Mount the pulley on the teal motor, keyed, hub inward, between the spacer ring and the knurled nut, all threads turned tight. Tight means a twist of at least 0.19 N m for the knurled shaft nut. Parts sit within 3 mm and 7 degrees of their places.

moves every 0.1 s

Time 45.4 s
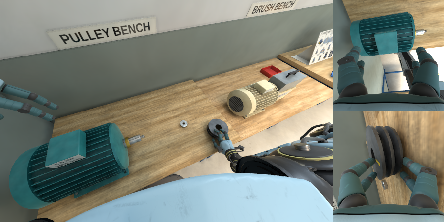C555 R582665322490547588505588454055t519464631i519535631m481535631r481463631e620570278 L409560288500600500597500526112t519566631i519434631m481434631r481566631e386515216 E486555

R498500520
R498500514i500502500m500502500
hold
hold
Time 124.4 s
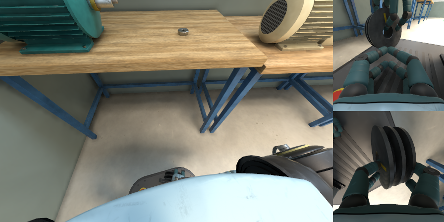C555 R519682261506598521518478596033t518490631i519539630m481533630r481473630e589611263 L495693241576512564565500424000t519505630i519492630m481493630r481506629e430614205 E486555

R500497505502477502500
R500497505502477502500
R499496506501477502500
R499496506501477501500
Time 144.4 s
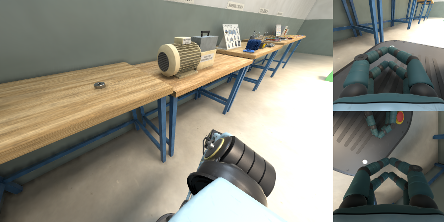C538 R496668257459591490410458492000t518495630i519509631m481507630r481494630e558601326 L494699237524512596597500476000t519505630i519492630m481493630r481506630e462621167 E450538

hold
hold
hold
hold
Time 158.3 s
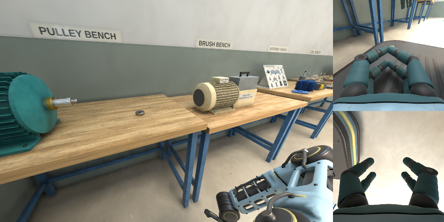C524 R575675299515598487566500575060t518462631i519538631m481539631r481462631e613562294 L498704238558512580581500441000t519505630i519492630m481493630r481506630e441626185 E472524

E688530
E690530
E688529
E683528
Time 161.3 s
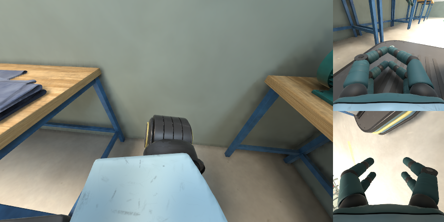C542 R526660129447581525581557487060t518462631i519538631m481539631r481462631e517550104 L516698231550512414413500450000t519505630i519492630m481493630r481506630e490620305 E586542

R484490493524470510500
R484489493524470510500
R484490493524470510500
R484490493524470510500
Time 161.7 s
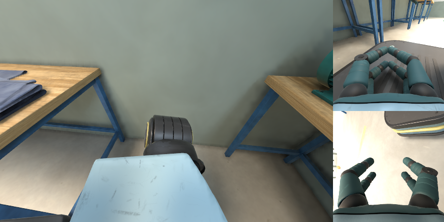C542 R520656126429566524570563533060t518462631i519538631m481539631r481462631e520554104 L516698232550512414413500450000t519505630i519492630m481493630r481506630e490620305 E586542

R484490493523470509500
R484489493523470509500
R484489494523470510500
R484489494523470510500
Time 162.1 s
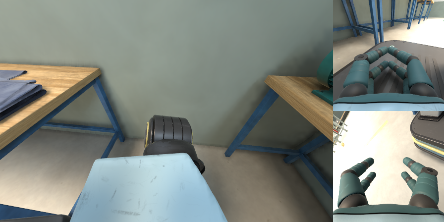C542 R514652123416552513544554572060t518462631i519538631m481539631r481462631e522559104 L516698232550512414413500450000t519505630i519492630m481493630r481506630e490620305 E586542

R483490494523470510500
R483490494524470510500
R483489495524470510500
R483489495523470510500
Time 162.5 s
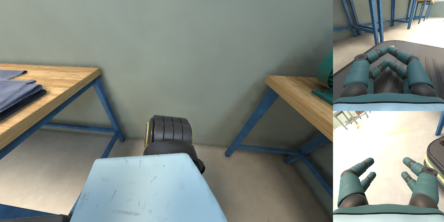C542 R508648121409540493508533594060t518462631i519538631m481539631r481462631e524561105 L516698232550512414413500450000t519505630i519492630m481493630r481506630e490620305 E586542

R483489495522471509500
R484490495521473509500
R487492496517479507500
R491494497512484505500 Lt500499499
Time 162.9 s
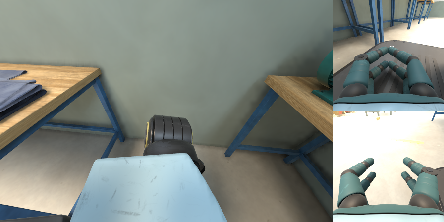C542 R503645118410535473473507596060t518462631i519538631m481539631r481462631e523561105 L516698231550512414413500450000t519505630i519492630m481493630r481506630e490620305 E586542

R495496499507491503500
hold
Li500503499
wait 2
Lt500498500 E496500
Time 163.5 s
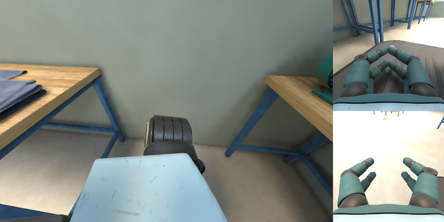C542 R501644118412534468466500594060t518462631i519538631m481539631r481462631e523561104 L516698231550512414413500450000t519506630i519492630m481493630r481506630e490620305 E586542

E484498
E465496
E441493
E417490
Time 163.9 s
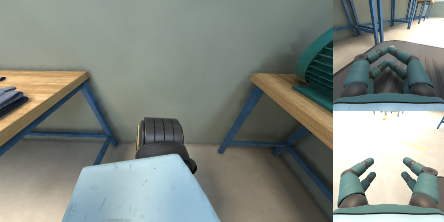C541 R514644118416534458455500589060t518462631i519538631m481539631r481462631e537561107 L516698233559512420420500440000t519505631i519492630m481493630r481506630e481620302 E579541

Lt500498499 E394487
E373484
E355482
Lt500498499 E339481
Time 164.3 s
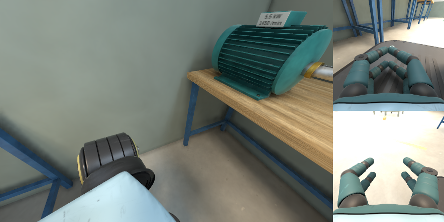C537 R566645136446534423418500558060t518462631i519538631m481539631r481462631e591562137 L513699237590512458458500409000t519505631i519492630m481493630r481506630e450621283 E551538

E327479
E318478
E312477
E311477
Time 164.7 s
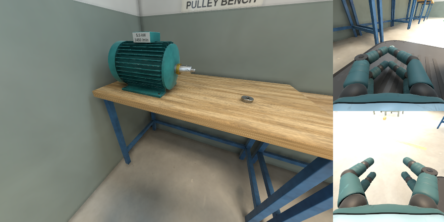C532 R613647203513534407401500486060t518462631i519538631m481539631r481462631e631564221 L505701241594512530531500405000t519505630i519492630m481493630r481506630e428623231 E508533

E313478
E319479
E328480
E341481
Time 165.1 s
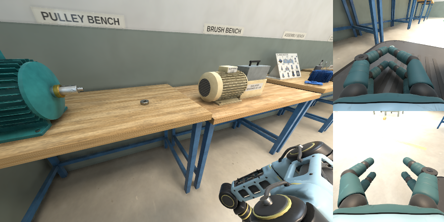C527 R600649287574534443439500421060t518462631i519538631m481539631r481462631e600566312 L496703238546512588589500454000t519505630i519492630m481493630r481506630e448625176 E463527

E357482
E376485
E397487
E420490
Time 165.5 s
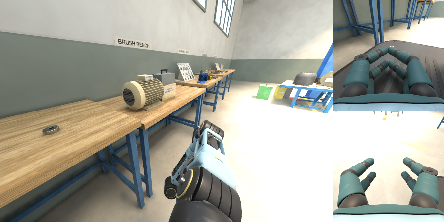C523 R554651329594534491491500400060t518462631i519538631m481539631r481462631e540568350 L492705232492512599600500508000t519505630i519492630m481493630r481506630e485626154 E431523

E445493
hold
hold
hold
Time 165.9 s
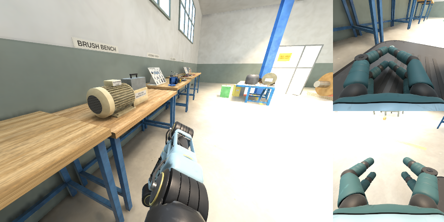C522 R534651336594534509509500400060t518462631i519538631m481539631r481462631e517568354 L492705230474512596596500527000t519505630i519492630m481493630r481506630e499627152 E420522

hold
hold
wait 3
B500497500
B500493499
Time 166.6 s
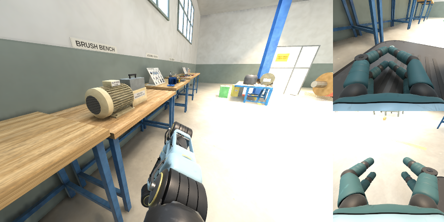C522 R534651337594534509510500400060t518462631i519538631m481539631r481462631e516568354 L492705230473512596596500527000t519505630i519492630m481493630r481506630e499627152 E420522

B500489499
B499485499
B499480498
B499475497
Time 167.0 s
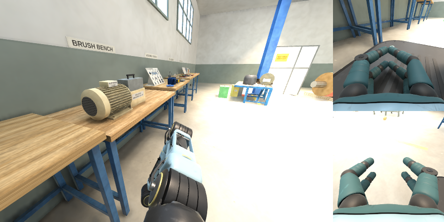C522 R534651336594534509510500400060t518462631i519538631m481539631r481462631e516568353 L492705230473512596596500527000t519505630i519492630m481493630r481506630e499627151 E420522

B499471497
B499468497
B498464497
B498460496
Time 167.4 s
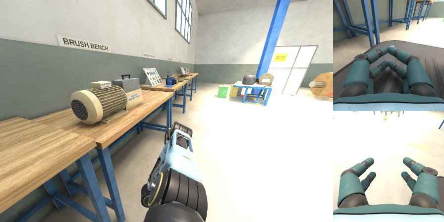C522 R534651336594534509510500400060t518462631i519538631m481539631r481462631e516568353 L492705230473512596596500527000t519505630i519492630m481493630r481506630e499627150 E420522

B498456496
B498453495
B498449495
B498446494
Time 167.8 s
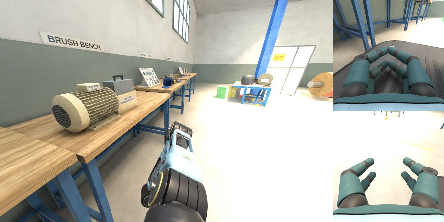C522 R534651336594534509510500400060t518462631i519538631m481539631r481462631e516568352 L492705230473512596596500527000t519505630i519492630m481493630r481506630e499627150 E420522

B497443494
B497440494
B497437494
B497434494
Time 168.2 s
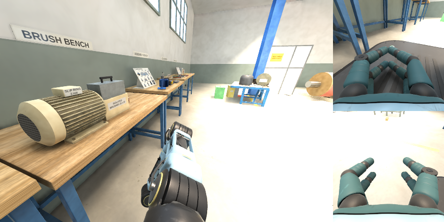C522 R534651336594534509510500400060t518462631i519538631m481539631r481462631e515568351 L492705230473512596596500527000t519505630i519492630m481493630r481506630e498627149 E420522

B497432494
B497430493
B497429493
B497427493
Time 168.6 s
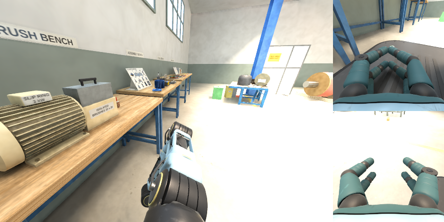C522 R534651336594534509510500400060t518462631i519538631m481539631r481462631e515568351 L492705230473512596596500527000t519505630i519492630m481493630r481506630e498627148 E420522

B497425493
B496424492
B496423492
B496422492
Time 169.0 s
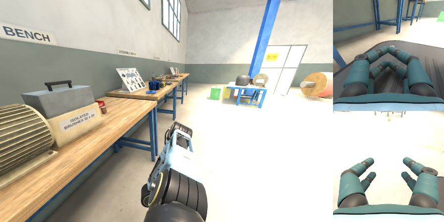C522 R534651336594534509510500400060t518462631i519538631m481539631r481462631e515568350 L492705230473512596596500527000t519505630i519492630m481493630r481506630e498627148 E420522

Lt500497499 B497421492
B497422492
B497422492
Lt500498499 B496422493
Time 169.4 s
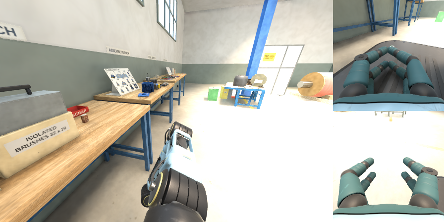C522 R534651336594534509510500400060t518462631i519538631m481539631r481462631e515568350 L492705230473512596596500527000t519505630i519492630m481493630r481506630e498627148 E420522

B496422493
B496423492
B497424492
B497425493
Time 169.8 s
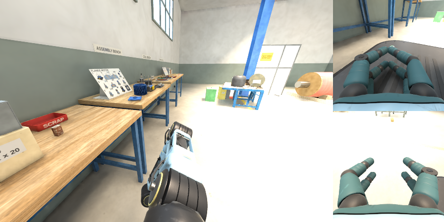C522 R534651336594534509510500400060t518462631i519538631m481539631r481462631e515568350 L492705229473512596596500527000t519505630i519492630m481493630r481506630e498627148 E420522

B497426493
B496428493
B497430493
B497433493
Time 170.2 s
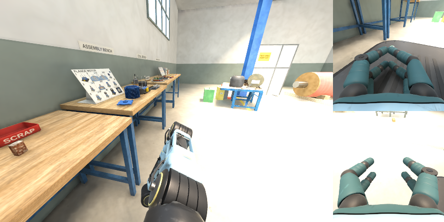C522 R534651336593534509510500400060t518462631i519538631m481539631r481462631e515568351 L492705229473512596596500527000t519505630i519492630m481493630r481506630e498627148 E420522

B497435493
B497437494
B497440494
B498443494
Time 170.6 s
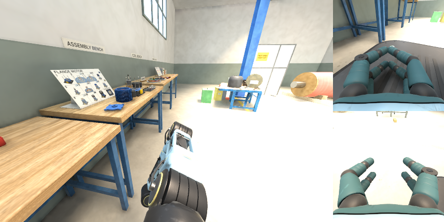C522 R534651336594534509510500400060t518462631i519538631m481539631r481462631e515568351 L492705229473512596596500527000t519505630i519492630m481493630r481506630e499627149 E420522

B498446495
B498449495
B498453495
B498456496
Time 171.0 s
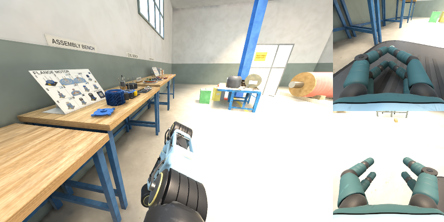C522 R534651336594534509510500400060t518462631i519538631m481539631r481462631e516568352 L492705229473512596596500527000t519505630i519492630m481493630r481506630e499627150 E420522

B498460497
B498464497
B499468496
B499472497
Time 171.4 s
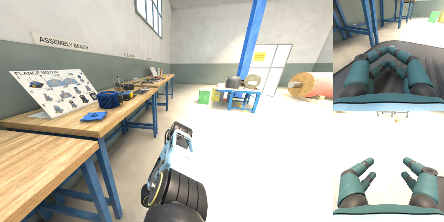C522 R534651336594534509510500400060t518462631i519538631m481539631r481462631e516568353 L492705229473512596596500527000t519505630i519492630m481493630r481506630e499627150 E420522

B499476497
B499480498
B499484498
B500489499
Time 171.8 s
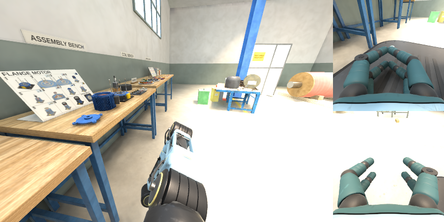C522 R534651336594534509510500400060t518462631i519538631m481539631r481462631e516568353 L492705229473512596596500527000t519505630i519492630m481493630r481506630e499627151 E420522

B500493500
hold
B500497500
B500495499
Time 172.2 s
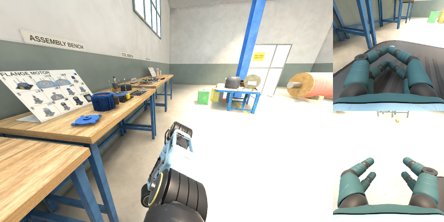C522 R534651336594534509510500400060t518462631i519538631m481539631r481462631e516568354 L492705230473512596596500527000t519505630i519492630m481493630r481506630e499627152 E420522

B500490500
B500485500
B500481500
B500477499
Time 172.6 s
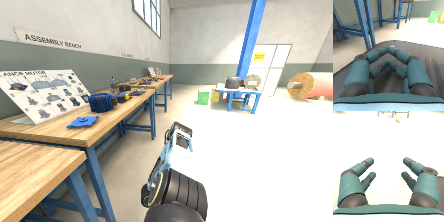C522 R534651336594534509510500400060t518462631i519538631m481539631r481462631e516568353 L492705230473512596596500527000t519505630i519492630m481493630r481506630e499627151 E420522

B500473499
B500469499
B501466500
B501462500
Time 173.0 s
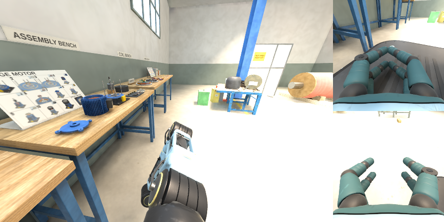C522 R534651336594534509510500400060t518462631i519538631m481539631r481462631e516568353 L492705230473512596596500527000t519505630i519492630m481493630r481506630e499627150 E420522

B500459499
B500455499
B500451499
B501448499
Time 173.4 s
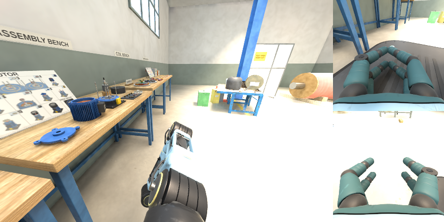C522 R534651336594534509510500400060t518462631i519538631m481539631r481462631e516568352 L492705230473512596596500527000t519505630i519492630m481493630r481506630e499627150 E420522

B500445499
B500442499
B500440499
B501437499
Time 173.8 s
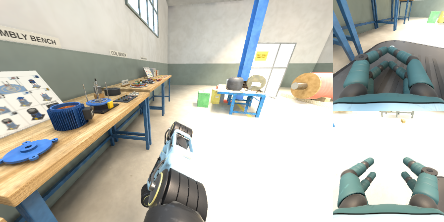C522 R534651336594534509510500400060t518462631i519538631m481539631r481462631e516568351 L492705230473512596596500527000t519505630i519492630m481493630r481506630e498627149 E420522

B501434499
B501432499
B500430499
B500429499
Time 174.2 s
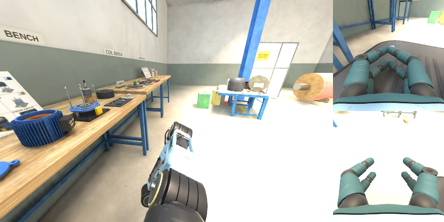C522 R534651336594534509510500400060t518462631i519538631m481539631r481462631e516568351 L492705230473512596596500527000t519505630i519492630m481493630r481506630e498627149 E420522

B501427499
B501425499
B501424499
B500423499
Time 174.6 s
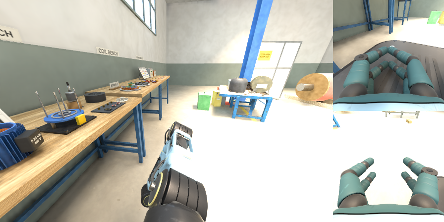C522 R534651336594534509510500400060t518462631i519538631m481539631r481462631e516568350 L492705229473512596596500527000t519505630i519492630m481493630r481506630e498627148 E420522

B500422498
B500421498
B501421499
B501421499
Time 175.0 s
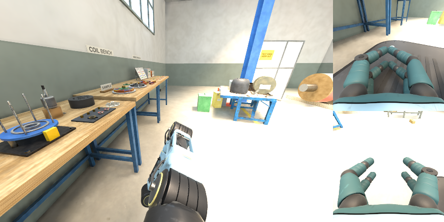C522 R534651336594534509510500400060t518462631i519538631m481539631r481462631e516568350 L492705229473512596596500527000t519505630i519492630m481493630r481506630e498627148 E420522

B501422499
B500422499
B500422499
B500423498
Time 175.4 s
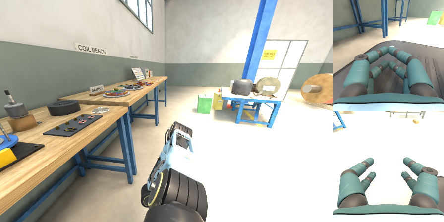C522 R534651336594534509510500400060t518462631i519538631m481539631r481462631e516568350 L492705230473512596596500527000t519505630i519492630m481493630r481506630e498627148 E420522

B501424498
B501425499
B501426499
B500428499
